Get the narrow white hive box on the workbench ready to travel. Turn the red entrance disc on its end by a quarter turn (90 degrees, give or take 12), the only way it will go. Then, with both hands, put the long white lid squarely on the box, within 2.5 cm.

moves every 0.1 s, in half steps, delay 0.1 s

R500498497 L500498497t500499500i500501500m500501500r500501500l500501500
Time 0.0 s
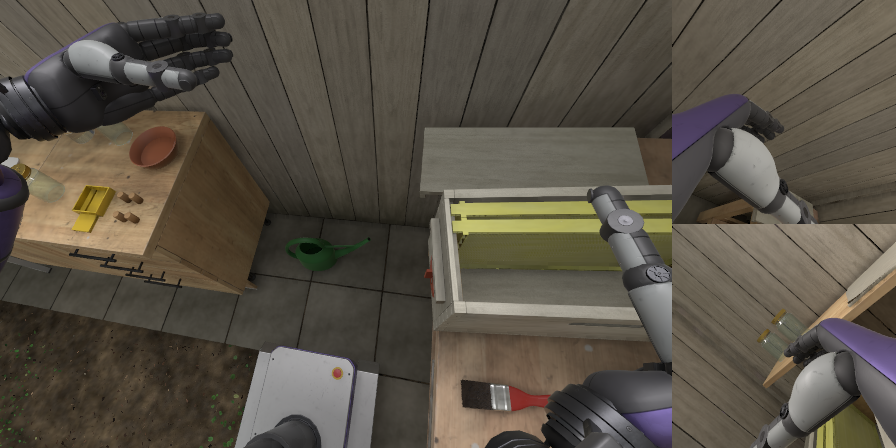C564 R588584284526499596596487474168t526482716i537682718m507683719r478684713l451681680e514615105 L434575363599510504506474404168t526518716i537318718m507317719r478316713l451319680e293623246

R496500492502496501500 L502496494t500491501i500509501m500509500r500509500l500506504
R489500488502492504500 L503496492t500488501i500515501m500512500r500512500l500508504
R481500479504484508500 L505494486502498501500t500485501i500513500m500512500r500512500
R471500472505476511500 L507492483503498502500t500487500i500511500m500512500r500512500
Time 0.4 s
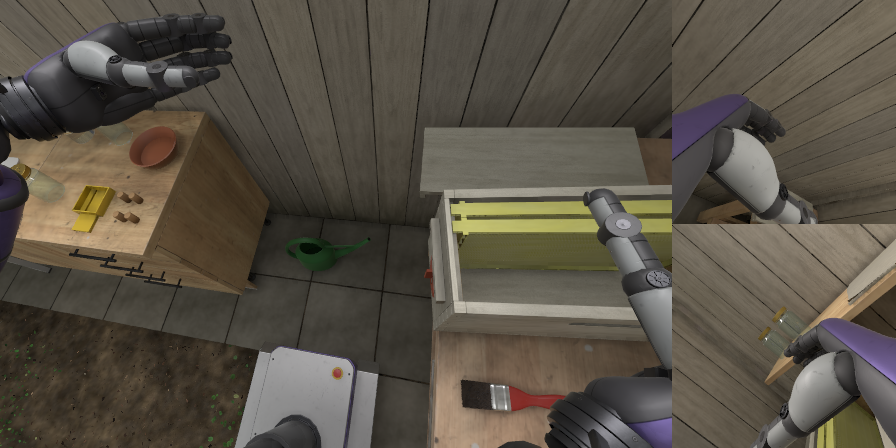C564 R586584282520498598598490480168t526482716i537682718m507683719r478684713l451681680e516611099 L435575363599510504506475403148t527505718i537333719m507329719r478328713l451327684e294623246

R463500466505472513500 L511492481502498504500t500488500i500512500m500512500r500512500
R461502465507470515500 L514494480502498504500t500488500i500512500m500512500r500512500l500501501
R458502466507468515500 L511494481503498502500t500487500i500512500m500512500r500512500
R455502466507470515500 L511494481503498502500t500489500i500512500m500512500r500512500l501504502
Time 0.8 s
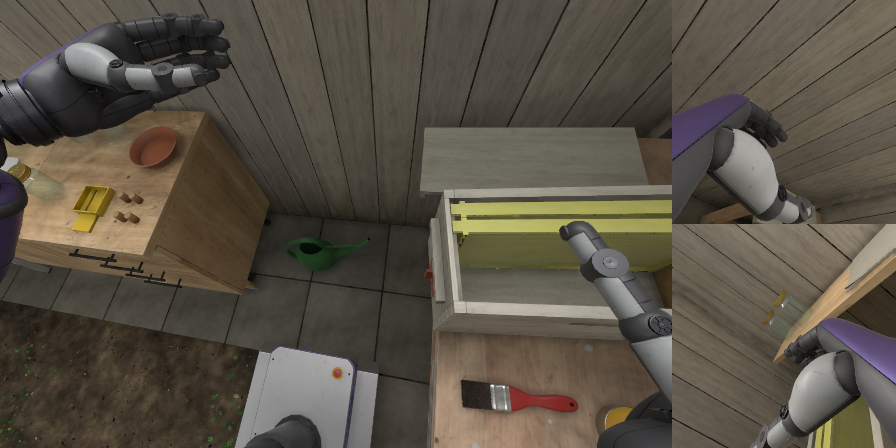C564 R574584276492494599600504508168t526481716i537682718m507683719r478684713l451681680e519596083 L437573359599513507510477403111t527486718i537350719m507347719r478347713l451329685e298625244

R453502467507472517500e506476477 L511494481t500490500i500512500m500512500r500512500l501508504
R450502470509472519500 L511492481503500502500t500491500i500512500m500512500r500512500l501509504
R449504472509472519500 L510492482503500502500t500491500i500512500m500512500r500512500l500508503
R445506474509474519500 L511494481503500502500t500491500i500512500m500512500r500512500l500509503
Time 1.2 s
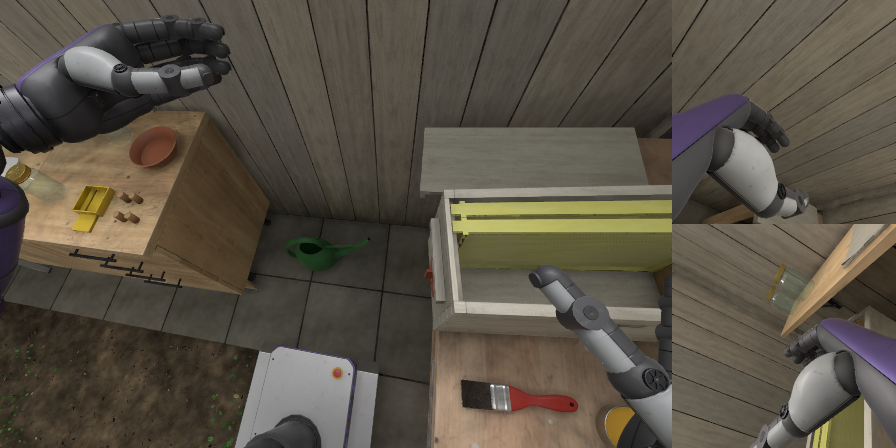C564 R563585270474486595595516528168t526481716i537682718m507683719r478684713l451681680e508591075 L439572356599514508511479403087t527476718i537365720m507361719r478361713l452339689e301626242

R442506474511474520500 L514496480503500502500t500491500i500512500m500512500r500512500l500515502
R436506477511474520500 L515494479504502501500t500492500i500505500m500512500r500512500l500515501
R431510481509476521500 L515496479504502501500t500492500i500505500m500505500r500505500l500511500
R425512481511476522500 L518496478504504501500t500491500i500504500m500505500r500505500l500511500
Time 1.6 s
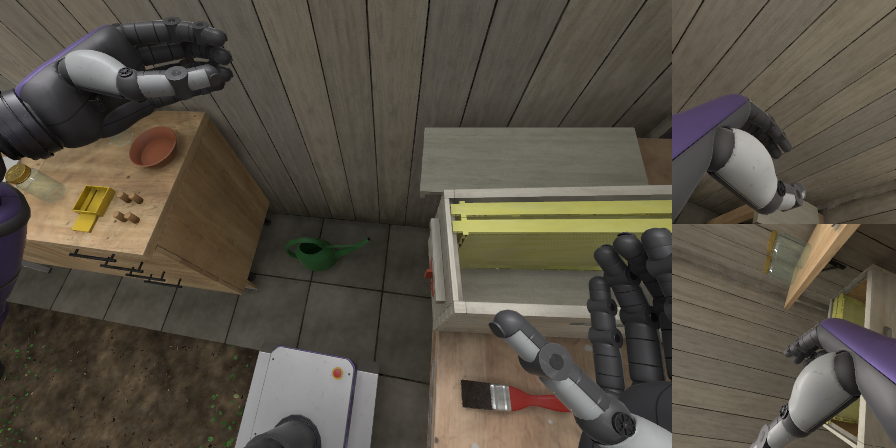C564 R547585265459474587583528548168t526481716i537682718m507683719r478684713l451681680e492592076 L442572352598515508511482402064t527465718i537375720m507376719r478375713l452357691e303628240

R419514482512478525500e491516516 L522496476504504501500t500502500i500501500m500501500l500514500
R413516485512480525500e492514514 L524496473506506502500t500493498i500506499m500505499l500515500
R403520488512480528500e480516518 L531496466507506500500t500497500i500501500m500502500l500501500
R399522490514482529500e485512514 L538494463507506500500l500504500
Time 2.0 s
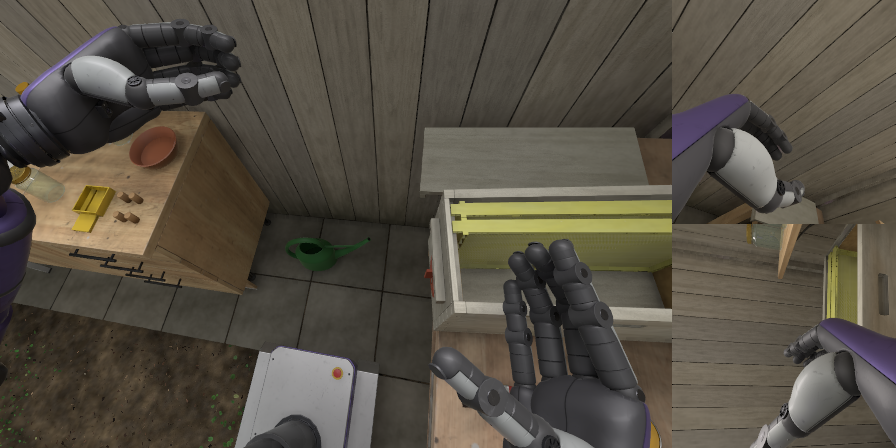C564 R525588262455453576566540564168t526481716i537682718m507683719r478684713l451681680e476592078 L449571346599516505507487401052t527458717i537380719m507379719r478378713l452370691e305628239

R396524491514484529500e505508506 L547492455507508500500t500499501e517494522
R395526490514486529500e519506501 L556490449506510502500t500490498i500506499m500503499e502486543
R396530488514486529500e529510501 L565488443506508502500t500499500i501500500m499500500e508484547
R396530488515486528500e538518505 L571484437506508502500i500498500m500499500e514482554
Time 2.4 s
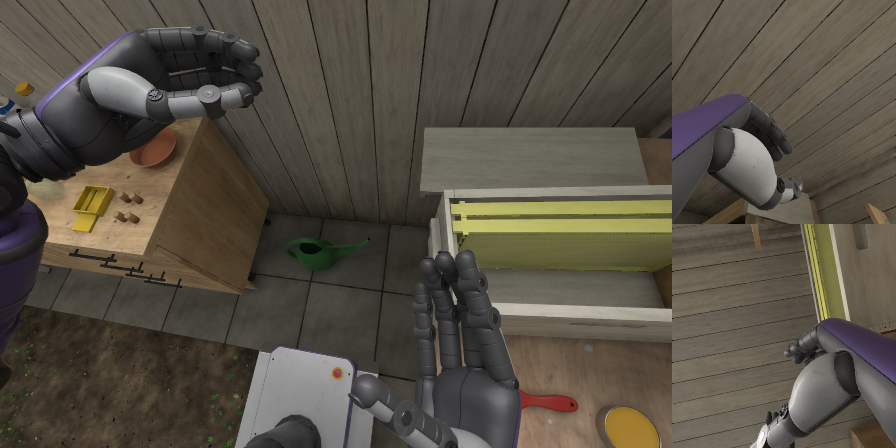C564 R504591259464434566551545573168t526481716i537682718m507683719r478684713l451681680e467589077 L462569334599517500501493400047t527454717i537381719m507380719r478378713l452375691e308627242

R403530485514486525500e547526509 L576482431505508503500e518478561
R411528484514486522500e554532514 L579480429505508503500e514468578
R418526484515484520500e555540519 L579478429504508505500e517462588
R425524484515484518500e536544528 L579480429504508505500e540472568
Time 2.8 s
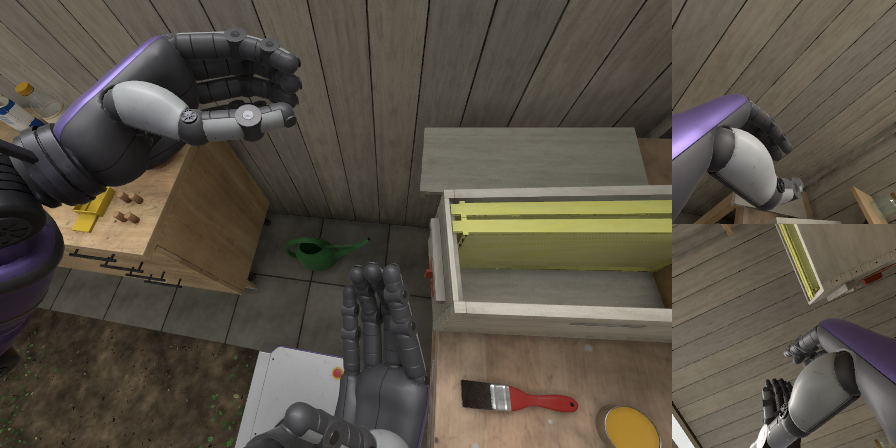C564 R486596255475420555538544581168t526481716i537682718m507683719r478684713l451681680e469590078 L479564320598519498499496400052t526457718i537379719m507379719r478378713l452375691e314624252

R431524483516482516500e516544536 L579480429504508505500
R435522481517482514500 L581478427504508505500
R441520480518482513500 L581478430504508505500
R448518483518482513500e512548542 L579480436504506505500e579486516
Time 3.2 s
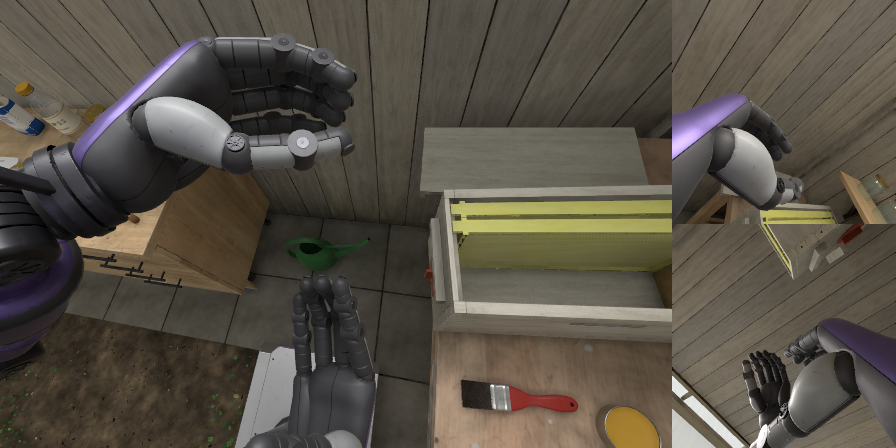C564 R474600249482411541523537590168t526481716i537682718m507683719r478684713l451681680e467594082 L497560305597523495495498400052t526457718i537379719m507379719r478378713l452375691e332623252

R459514488515484510500 L565484450504504505500e562484519
R471508492511488505500 L541488466e534480531
R482504495507492500500 L521494481502502501500e506480541
L506498492
